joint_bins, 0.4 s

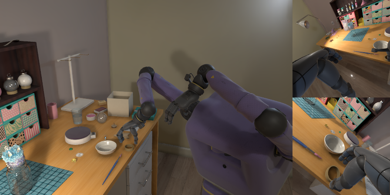R joints 0 125 29 133 81 -88 121, 524 -373 49, 0 0 -100, 50 -87 0, 58, tips 17 1 106, 26 75 107, 7 75 107. L joints 149 0 -70 90 89 -100 95, 486 -100 265, -3 -20 -98, -100 4 2, 83, tips 17 11 104, 26 -92 107, 7 -92 107. Torso joints 58. Camera 1178 470 682, -63 -69 -36, -74 67 0

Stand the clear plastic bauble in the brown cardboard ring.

167 106 120 106 142 92 100 254 128 125 128 128 132 128 128 132 128 91 135 125 153 94 178 157 255 128 128 128 128 128 128 128 128 128 127
